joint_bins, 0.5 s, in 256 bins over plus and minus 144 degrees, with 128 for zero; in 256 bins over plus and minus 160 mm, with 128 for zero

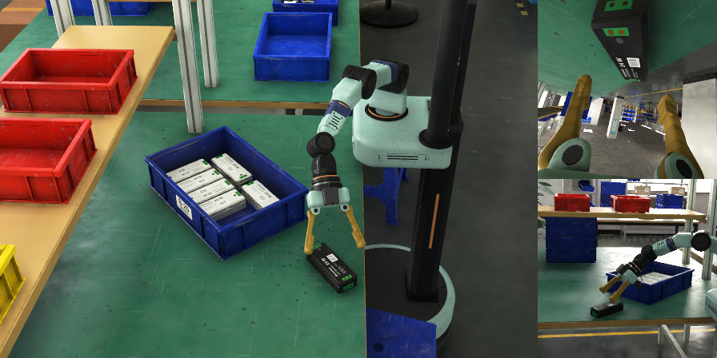R joints -65 61 56 54 34 103, 189 523 78, -17 72 -67, -97 -23 0, 100. Torso joints 616. Camera 190 1581 1038, 10 -80 -59, -99 -10 -3

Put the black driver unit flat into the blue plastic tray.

127 141 112 122 131 134 254 128
